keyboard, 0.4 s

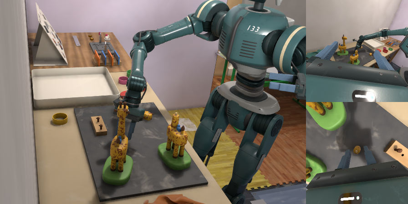R -44 789 1203, -16 94 -30, -91 -1 42, 40. L 425 442 1053, -95 7 30, 30 13 94, 110. Base. Camera 845, 4 46 88, 100 -9 0

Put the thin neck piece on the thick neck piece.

R> a1 f9 s3
